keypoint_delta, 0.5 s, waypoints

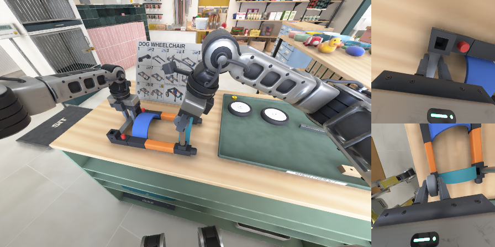R -12 259 272, -35 93 6, 20 1 98, 23. L -251 388 443, 1 100 0, 98 -1 -21, 23. Base. Head -7 43. Camera 404, 0 69 73, 100 0 0

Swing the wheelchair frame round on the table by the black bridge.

R501503499505500524495499479 L500500500476501505522501495 B500500500
